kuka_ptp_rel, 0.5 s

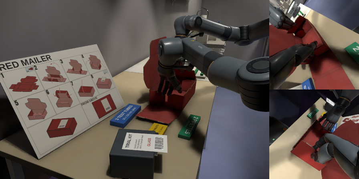R joints 48 46 -40 102 77 -90 -33, 555 -140 121, -2 -32 -95, 7 94 -33, 0, tips 16 41 122, 24 53 125, 6 45 64, -13 42 57. L joints 45 48 -49 105 69 -69 -35, 569 105 65, 18 23 -95, -8 97 22, 0, tips 66 -95 80, 27 -81 105, 6 -86 112, -16 -79 106. Torso joints 688. Base. Camera 354 868 404, 39 -85 -36, -91 -41 -1

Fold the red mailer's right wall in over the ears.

R: PTP_REL {A1 -11.04, A2 8.86, A3 12.60, A4 0.59, A5 13.50, A6 6.02, A7 -13.66}
R: SET_thumb({thumb_x -5.0, thumb_y -30.3, thumb_z 14.1})
R: SET_index({index_x 3.1, index_y 33.7, index_z 20.2})
L: PTP_REL {A1 -0.17, A2 0.13, A3 0.09, A4 0.03, A5 0.09, A6 0.16, A7 -0.18}
L: SET_middle({middle_x 0.0, middle_y 2.4, middle_z -0.1})
SET_base({forward 0.0, left 0.0, turn_left 0.06})
